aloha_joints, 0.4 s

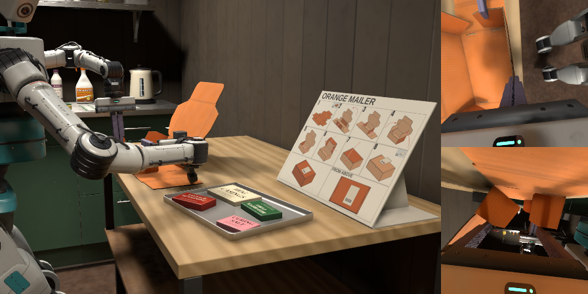R joints 27 50 -34 82 144 -69 86, 480 -152 921, 11 99 -5, -99 11 0, 125. L joints 100 25 -102 110 97 -70 -14, 392 20 886, 0 -18 -98, -99 11 -2, 3. Torso joints 322. Base. Camera -113 -1413 1169, 53 83 -19, 84 -54 0
[1.746, 0.443, -1.782, 1.913, 1.697, -1.215, -0.244, 0.02, 0.476, 0.866, -0.594, 1.440, 2.511, -1.198, 1.507, 0.98, 0.322, 0.000, 0.000, 0.000]

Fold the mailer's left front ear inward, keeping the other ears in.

[1.746, 0.439, -1.782, 1.910, 1.699, -1.218, -0.245, 0.00, 0.429, 0.884, -0.586, 1.490, 2.511, -1.167, 1.496, 0.68, 0.322, 0.000, 0.000, 0.000]
